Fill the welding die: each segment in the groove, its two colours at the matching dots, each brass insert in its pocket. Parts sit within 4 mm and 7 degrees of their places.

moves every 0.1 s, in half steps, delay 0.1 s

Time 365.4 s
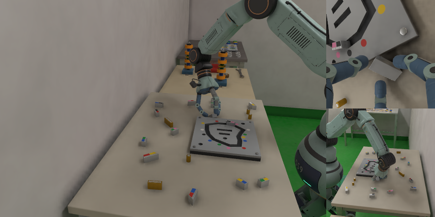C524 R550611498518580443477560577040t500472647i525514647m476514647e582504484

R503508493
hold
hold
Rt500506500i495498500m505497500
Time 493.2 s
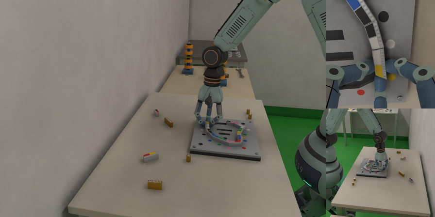C524 R540610474495600496428499569013t500484645i513507646m488506646e595481452

R500500500t501507497i490493494m506498497
Rt500502499i496498498m502499499
Rt500499500i501500500m499501500
Rt500497500i503501500m497501500
Rt500495500i504502500m496502500
R500500500m496502500
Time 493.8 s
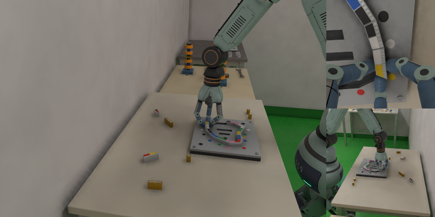C524 R540610474495600496428499569018t500482645i515508646m487507646e595481452

Rt500496500
hold
Rt500501500
R498496501m498501501
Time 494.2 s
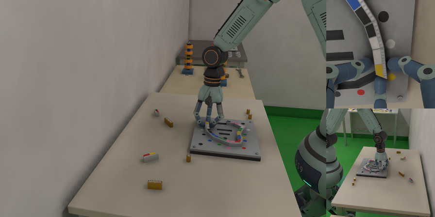C524 R540610474495600496428499569024t500478645i518510646m484509645e595481452

R498490501m498502501
R500480500t500500501i502501500m497502501
R498472497502496499500t500499501
R487466487502484499500
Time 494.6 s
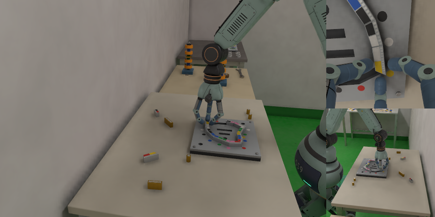C524 R540606474495600497427499568026t500479646i519510646m482510646e598479451

R473468475499468498500t500499500i501501500m499501500
R452478457499446498500
R436488443502428499500t500499500
R425494431502416499500
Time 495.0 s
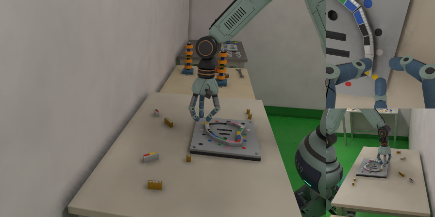C524 R531601465498600496407499537028t500478646i520511646m481511646e595480448

R420498425502408499500
R422502426502408499500
R420502427501408502500
R419502426501406502500
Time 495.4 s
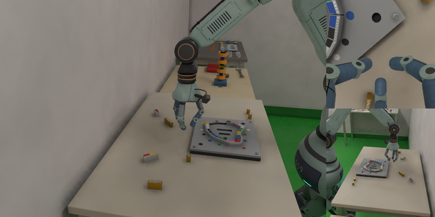C524 R514600449501600497405500469029t500478646i520511646m481511646e584487443

R420502425501406502500
R420508425501406502500
R422512426499408503500
R425516431499414503500
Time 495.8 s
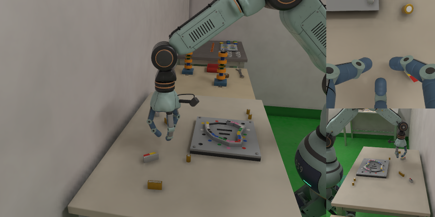C524 R499601434502600499440501420029t500478646i520511646m481511646e576495439

R434516439499424503500
R454514456499444503500
R470510471499464503500
R485504488499482503500
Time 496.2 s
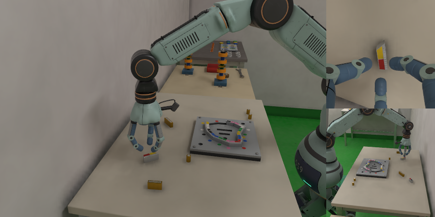C524 R486605422501600500488500401029t500478646i520511646m481511646e565508432

R495502496
hold
R500500500500500500500
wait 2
R500506500500498500500
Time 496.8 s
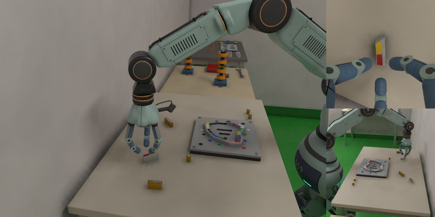C524 R485605422500600500491500400029t500478646i520511646m481511646e565508432

R500514500500494500500
R503526501500494500500
R503532501500496500500
R500528500500496500500
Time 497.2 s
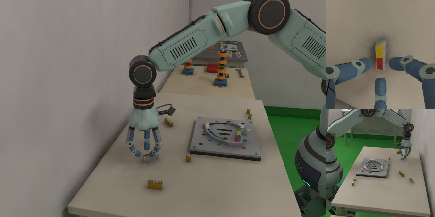C524 R486609422500600500494500400029t500478646i520511646m481511646e564509432

R500520500t500503500i496498500m504498500
hold
R500502500t500503500m504498500
Rt500503500i496498500m504497500
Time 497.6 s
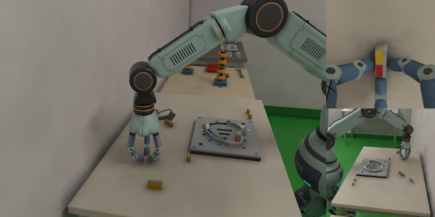C524 R486612422500600500496500400023t500480646i517510646m484510646e563511432

Rt500503500i496498500m504497500
Rt500503501m503498500
Rt500503501i499500500
Rt500501499i497498498m503498498
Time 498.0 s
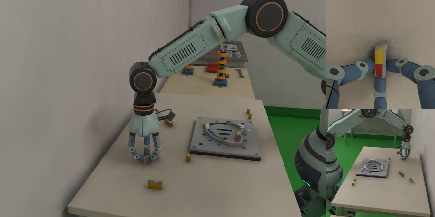C524 R486612422500600500496500400016t500483647i514508647m487508647e563511432

Rt500504497i492495496m508496496
Rt500507495i488492493m512493493
Rt500508496i489493494
R500494500t500508496
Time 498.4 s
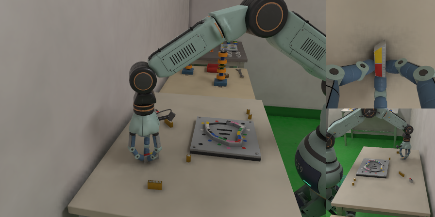C524 R486612422500600500496500400013t500484645i512507646m489506645e563511432

R500488500t500508496
R500474500500502500500t500509496m509495495
R504462502500506500500i489493494
R512454509500516500500
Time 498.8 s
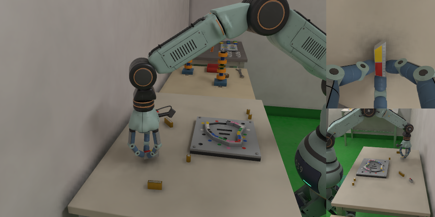C524 R486607422500600500494500400012t500484645i512507646m490505645e565508432

R522456520500532500500i489492493
R536470532500554500500
R549482545501574497500
R558492551501588497500
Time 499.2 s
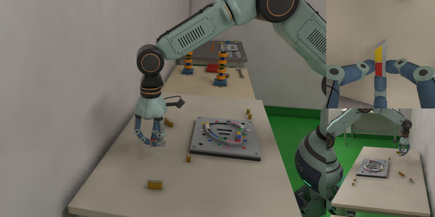C524 R493601429500600500456500410012t500484645i512507645m490505645e571500435

R560498552501594497500
R561498554501594497500
R562498555501594497500i490491494
R562500555499596498500
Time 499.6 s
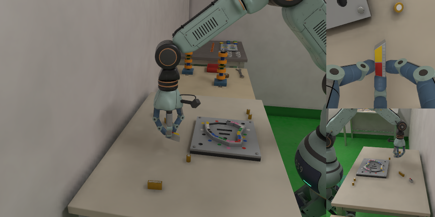C524 R505600439501600499412501452012t500484645i512507645m490505645e578493439

R562500555499596498500
R564500554499596498500
R564498554499596498500m507496496
R562498555499596498500
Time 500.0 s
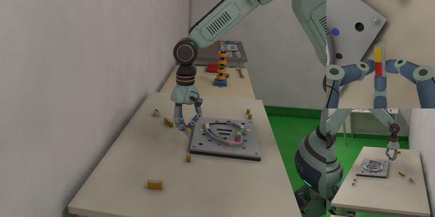C524 R520600452500600497405501531012t500484645i513507646m490505645e589484445

R562500555499596498500
R562500555500598500500
R564500554500596500500
R563500553499594498500
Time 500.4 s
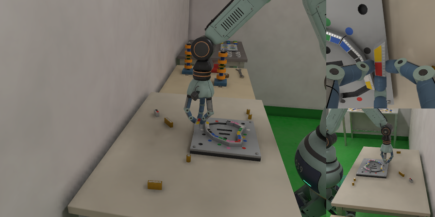C524 R532600463498600496441502581012t500484645i513507646m490505645e595480447

R561502554499596498500
R557504550500590500500
R551506544500578500500t500510495i490490493m507496497
R536508532502556499500
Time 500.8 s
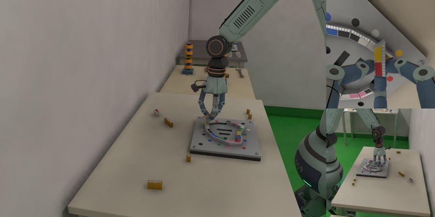C524 R546601476495600497513503599012t500484645i513507646m490505645e604476449

R524510520502536499500
R512508509502518499500
R505506504
R501504502500502500500
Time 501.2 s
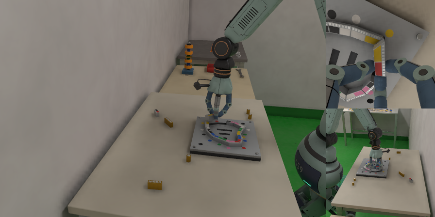C524 R549603478495600499530502595012t500484645i513507646m490505645e604476450

hold
hold
Rt501510495m505496497
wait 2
R500500500501498502500
R503500501501498506500
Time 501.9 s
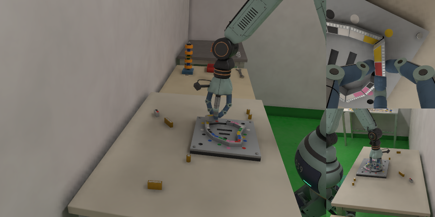C524 R549603479495600499530503595012t500484645i513507646m490505645e604476450

R504504500503500508500
R503508501503500505500
R500510500502500503500
R500510500
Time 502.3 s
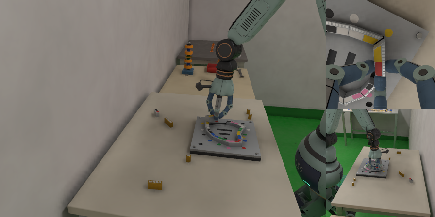C524 R550605479491600501529502596012t500484645i513507646m490505645e604476450

R500510500t501511495i489490493
R500510500
R500510500
R500508500m504496498
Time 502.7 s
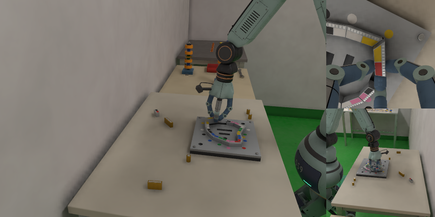C524 R550607479490600501529502596012t500484645i513507646m490505645e603477451

R500506500
R500506500
R500506500
R500506500
